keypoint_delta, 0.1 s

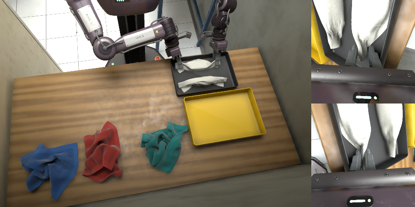R 166 986 556, 40 76 -52, 2 -57 -82, 8. L 354 985 583, 8 81 -58, -12 59 80, 24. Base. Camera 1012, 3 94 33, 100 -3 0

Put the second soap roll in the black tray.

R500499500499508512499490488 L499500501500503503501498496
